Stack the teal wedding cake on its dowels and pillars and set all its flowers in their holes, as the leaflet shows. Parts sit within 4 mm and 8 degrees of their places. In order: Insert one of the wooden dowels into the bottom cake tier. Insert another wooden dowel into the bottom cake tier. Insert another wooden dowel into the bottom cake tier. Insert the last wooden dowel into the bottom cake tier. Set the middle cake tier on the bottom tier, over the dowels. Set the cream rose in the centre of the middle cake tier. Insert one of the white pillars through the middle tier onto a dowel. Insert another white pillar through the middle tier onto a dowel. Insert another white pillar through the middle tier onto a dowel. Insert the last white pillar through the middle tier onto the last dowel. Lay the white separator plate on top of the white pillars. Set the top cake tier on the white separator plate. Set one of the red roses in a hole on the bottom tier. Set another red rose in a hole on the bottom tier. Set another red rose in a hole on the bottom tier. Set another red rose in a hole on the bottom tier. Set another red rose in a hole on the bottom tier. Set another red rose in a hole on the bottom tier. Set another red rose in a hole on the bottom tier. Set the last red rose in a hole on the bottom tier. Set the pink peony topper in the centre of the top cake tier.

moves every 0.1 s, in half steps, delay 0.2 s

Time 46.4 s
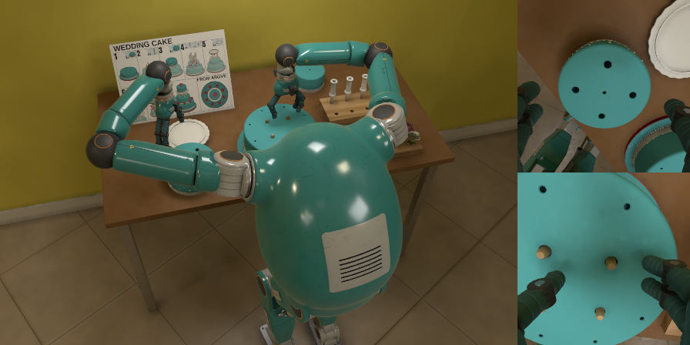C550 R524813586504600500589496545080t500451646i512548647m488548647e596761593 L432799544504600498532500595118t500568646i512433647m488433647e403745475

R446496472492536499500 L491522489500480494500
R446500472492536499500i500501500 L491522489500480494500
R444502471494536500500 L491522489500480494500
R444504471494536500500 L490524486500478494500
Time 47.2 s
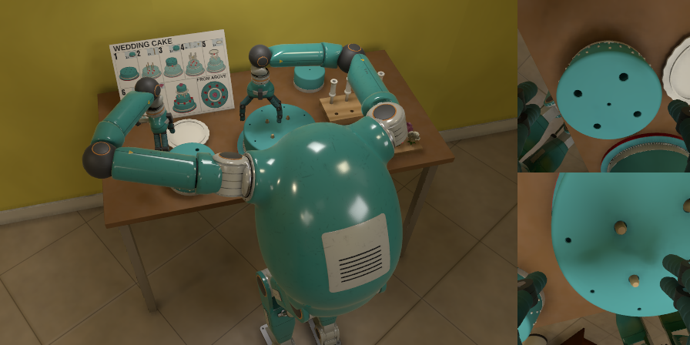C550 R502811574503599489600497496108t500437646i512562647m488562647e574762592 L428808539514599500502500600122t500570645i512431647m488431647e403745466

R447508470493536502500 L489522488500480494500
R449510471494538504500 L490522486500480494500
R448512473494538504500 L491520489502480494500
R448512473494536504500 L493520489502482494500
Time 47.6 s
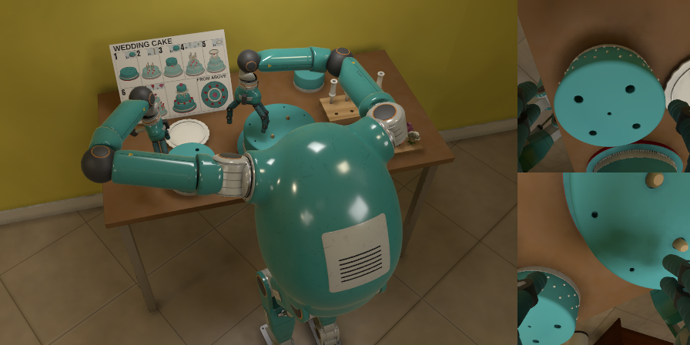C550 R490812568497599484595498469108t500437646i512562647m488562647e566764589 L426813536518598502487500599122t500570645i512431647m488431647e403744462

R446512472494536504500 L491518489502484494500
R448516473494536504500 L491518489502484494500
R448518473494536504500 L491518489501484496500
R450520471496534505500 L494516492501486496500
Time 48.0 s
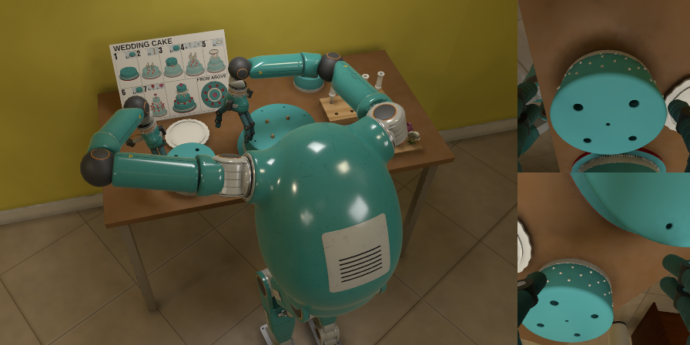C550 R478815561489598482583499444108t500437646i512562647m488562647e558766586 L425818534522597506474500597122t500570645i512431647m488431647e404742458

R454522474496532505500 L496512494501488496500
R461522479497528503500 L496508494501492498500
R468520483499522504500 L497506495501494498500
R477514486499516504500 L499506497501494498500
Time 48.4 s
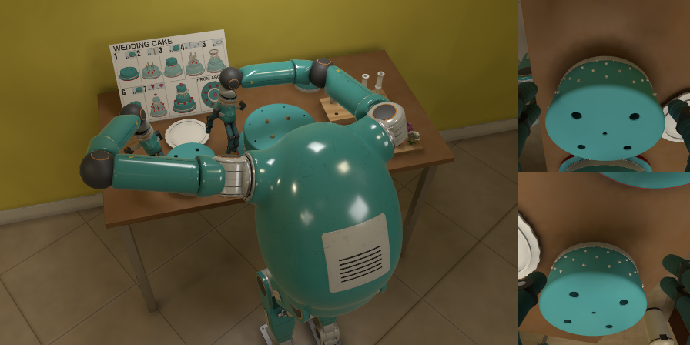C550 R467819555481597483566500425108t500437646i512562647m488562647e552769582 L423821532524597509464500593122t500570645i512431647m488431647e404741456

R486510491499510502500 L499506497501494498500
R492506498 L497506497
R496502499500502500500
hold
